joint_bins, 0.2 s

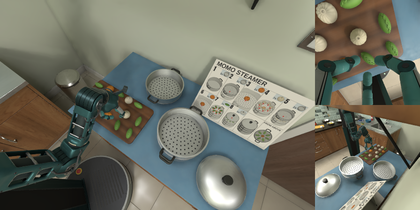R joints -27 11 126 20 -103 147, 398 183 112, 8 -9 -99, -36 -93 5, 32, tips 0 -25 153, 21 12 152, -21 12 152. Torso joints 671. Base. Camera 437 -174 739, 23 44 -87, 90 -44 1

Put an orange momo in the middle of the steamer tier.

96 139 97 109 128 149 55 128 128 128 128 128 128 128 128 128 128 128 128 128
